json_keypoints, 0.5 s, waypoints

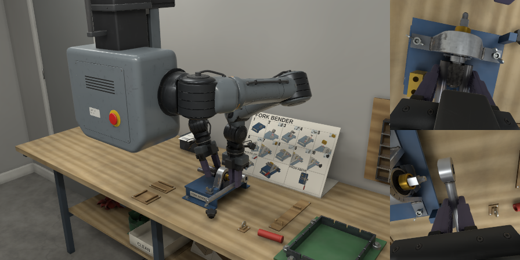R 409 -96 106, 0 0 -100, 1 -100 0, 15. L 462 57 90, 0 -37 -93, -100 0 0, 59. Base. Camera -702 -908 818, 70 63 -34, 67 -75 -3
{"right": {"points": [408.8, -96.8, 225.7, 409.1, -78.7, 105.8, 409.3, -114.1, 105.7]}, "left": {"points": [461.8, 101.7, 200.9, 422.8, 56.8, 89.4, 501.9, 57.1, 89.7]}, "base": [0.0, 0.0, 0.000]}

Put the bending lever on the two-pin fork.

{"right": {"points": [401.9, -72.8, 214.6, 401.5, -59.1, 94.6, 401.7, -85.7, 94.5]}, "left": {"points": [462.3, 102.6, 203.4, 429.0, 57.1, 92.3, 496.4, 57.1, 92.5]}, "base": [-0.1, 0.0, 0.000]}
